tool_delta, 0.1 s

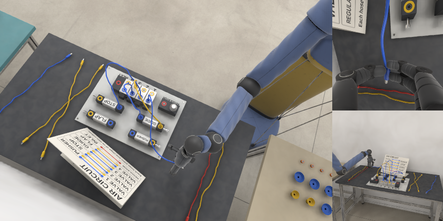R 170 1143 113, -12 97 -19, 51 22 83, 2, tips 0 -15 158, 15 6 161, -15 13 160. Base. Camera 1251, 10 94 32, 99 -10 0

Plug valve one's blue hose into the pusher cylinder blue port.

R531491490516507490498t500515490i500485490m500485492 B500500500
